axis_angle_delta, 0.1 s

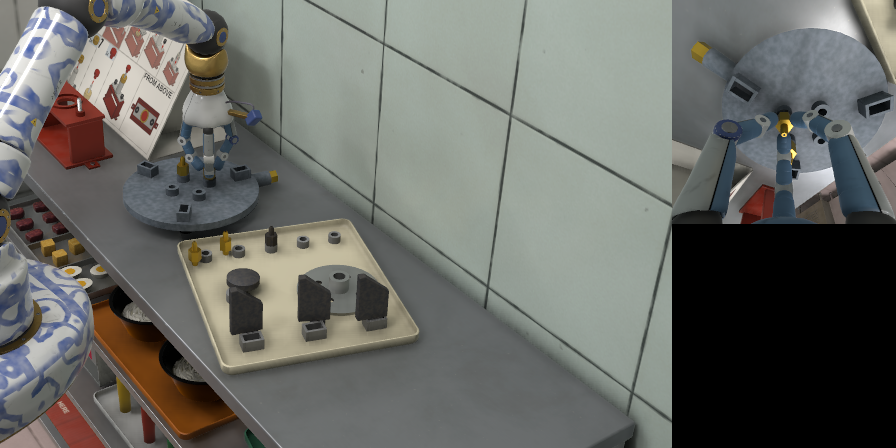R 601 187 75, 0 0 -100, -99 13 0, 19, tips 0 -17 147, 15 8 147, -16 9 146. Base. Camera -469 -1195 1040, 60 60 -53, 72 -69 4

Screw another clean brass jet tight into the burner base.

position: 0.0 0.0 -0.2; rotation: 0.00 0.00 1.00 4.0; gripper: 0.1; thumb: 0.0 0.4 0.0; index: -0.5 -0.3 0.0; middle: 0.4 -0.2 0.0
base: 0.0 0.0 0.0
